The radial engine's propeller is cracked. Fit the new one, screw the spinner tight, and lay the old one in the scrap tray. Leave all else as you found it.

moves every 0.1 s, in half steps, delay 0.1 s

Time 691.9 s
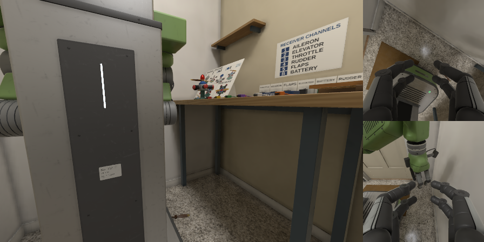C508 R397535477421547460454499589030t518477646i518523647m482523647r482477647e466519428 L366566456500600499558501581040t519528647i518472647m482472647r482528647e380527382

R498540496e507532503 L498540499e504530508
R498536499e506532505 L500536497e504528508
R498534499e505530507 L500534497e504528508
R497536497e506530505 L498538499e504528508
R497536497e506532505 L498538499e504528508
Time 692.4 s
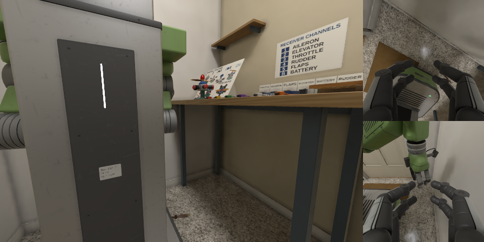C508 R397544477421547460454499589030t518477646i518523647m482523647r482477647e466526428 L366575455500600499558501581040t519528647i518472647m482472647r482528647e380534382

R497536497e506532505 L498536499e504528508
R500532497e506530505 L501534498e504526508
R500534497e506530505 L500534500e504526508
R498534499e506530505 L498534499e504526508
R497534497e506530505 L498534499e504526508
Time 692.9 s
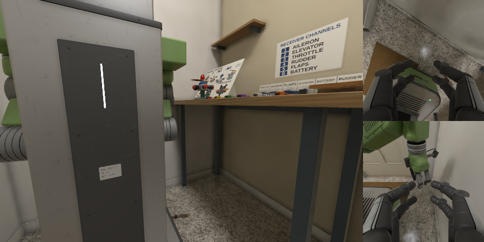C508 R397553477421547460454499589030t518477646i518523647m482523647r482477647e466535428 L366584456500600499558501581040t519528647i518472647m482472647r482528647e380543382

R497532497e505530504 L500532497e504526508
R497534497e505530504 L500536497e505528507
R498536499e505532504 L498536499e505528507
R498534499e505532504 L498536499e504526508
R500532497e505530504 L498534499e504526508
